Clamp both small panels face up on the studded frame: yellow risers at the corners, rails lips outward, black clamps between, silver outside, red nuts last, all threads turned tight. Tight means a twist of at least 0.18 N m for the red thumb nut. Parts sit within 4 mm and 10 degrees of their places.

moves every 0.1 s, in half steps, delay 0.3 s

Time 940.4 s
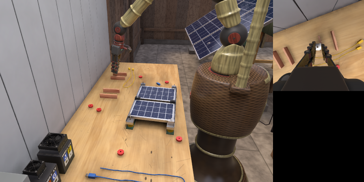C528 R465626555484598507539500592021e551490527

R529486383497494499500
R530488385497494499500
R531488382498494501500
R531488382498494501500
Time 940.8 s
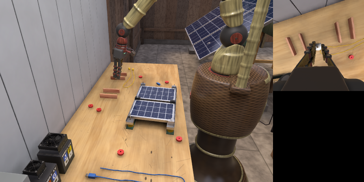C528 R471624526484599506535499594021e557482511

R531486382497494499500
R529486383499494498500
R529488383499494498500
R529488383497494499500
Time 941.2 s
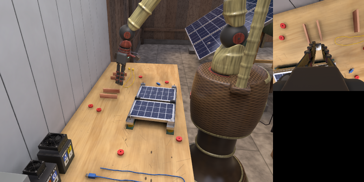C528 R477622504483598506531499595021e561479502

R531486382497494499500
R531486382497494499500
R531488382497494499500
R529488383497494499500
